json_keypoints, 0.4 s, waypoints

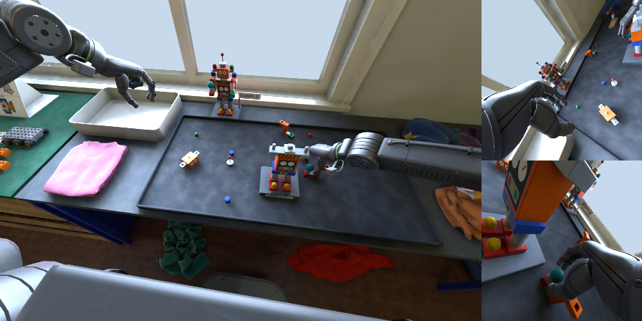R 516 -173 58, 1 3 -100, 81 58 2, 35, tips 13 15 105, 20 63 105, 5 63 105, -8 34 55, -19 34 49. L 499 320 281, 0 0 -100, -86 50 0, 30, tips 13 -18 104, 20 -60 105, 5 -61 105, -9 -34 55, -18 -33 49. Base. Camera 128 11 553, 61 9 -79, 14 -99 0
{"right": {"points": [515.4, -176.4, 177.7, 493.5, -189.4, 57.2, 538.7, -157.2, 58.3], "thumb": [12.5, 15.0, 104.6], "index": [20.0, 63.3, 105.3], "middle": [5.5, 62.7, 104.8], "ring": [-8.5, 34.1, 54.9], "little": [-18.7, 33.8, 49.0]}, "left": {"points": [499.3, 320.4, 401.1, 477.6, 332.5, 281.1, 520.9, 307.4, 281.1], "thumb": [12.7, -17.9, 104.4], "index": [20.0, -60.4, 105.0], "middle": [5.2, -60.6, 104.9], "ring": [-8.7, -33.9, 55.1], "little": [-17.8, -33.3, 49.5]}, "base": [0.0, 0.0, 0.000]}

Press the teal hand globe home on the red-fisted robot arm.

{"right": {"points": [515.4, -177.0, 191.6, 493.8, -189.6, 71.1, 537.9, -158.2, 72.1], "thumb": [12.6, 17.0, 104.6], "index": [20.1, 61.3, 105.3], "middle": [5.5, 61.3, 104.8], "little": [-18.1, 33.3, 49.6]}, "left": {"points": [499.3, 320.6, 401.1, 477.5, 332.7, 281.1, 520.9, 307.5, 281.1], "thumb": [12.8, -17.9, 104.4], "index": [20.0, -60.3, 105.0], "middle": [5.2, -60.3, 105.7], "little": [-18.4, -33.2, 49.0]}, "base": [0.1, 0.0, 0.000]}
